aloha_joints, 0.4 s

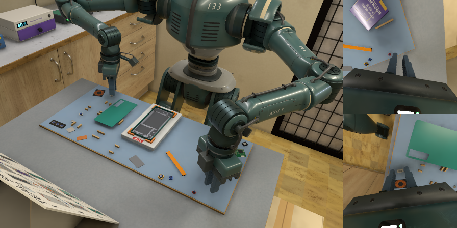R joints 70 66 -86 138 -106 86 -47, 296 -226 34, 0 0 -100, 88 48 1, 25. L joints 84 42 -86 78 85 -89 -1, 548 267 70, 0 1 -100, 59 80 1, 16. Torso joints 438. Base. Camera 996 342 616, -72 -33 -61, -46 88 8
[1.458, 0.737, -1.501, 1.362, 1.477, -1.552, -0.014, 0.14, 1.228, 1.157, -1.505, 2.410, -1.851, 1.504, -0.813, 0.23, 0.438, 0.000, 0.000, 0.000]

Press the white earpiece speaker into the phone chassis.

[1.458, 0.737, -1.501, 1.362, 1.477, -1.552, -0.014, 0.14, 1.221, 1.154, -1.510, 2.406, -1.861, 1.499, -0.811, 0.23, 0.438, 0.000, 0.000, 0.000]
